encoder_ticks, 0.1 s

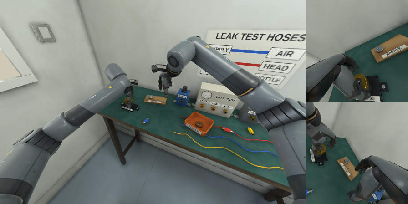R joints 79 48 -44 87 -116 87 -141, 614 -43 146, 0 1 -100, 99 17 0, 64, tips 17 6 124, 27 86 125, 6 87 125, -13 40 67. L joints 55 46 -37 101 43 -88 50, 669 164 62, 0 -1 -100, -100 -3 0, 68, tips 25 -2 123, 27 -86 125, 6 -86 125, -13 -40 67. Torso joints 446. Base. Head 2 36. Camera 137 2 417, 81 2 -59, 3 -100 0
2947,2597,1545,3039,728,3038,446,64,17,6,124,27,86,125,6,87,125,-13,40,67,2672,2574,1630,3195,2540,1043,2618,68,25,-2,123,27,-86,125,6,-86,125,-13,-40,67,446,0,0,2048,2066,2456

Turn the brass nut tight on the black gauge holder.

2946,2595,1544,3035,727,3035,444,64,17,6,124,27,86,125,6,88,124,-13,40,67,2678,2579,1634,3144,2529,1050,2624,67,21,-2,123,27,-87,124,6,-86,124,-13,-40,66,446,0,0,2050,2067,2455
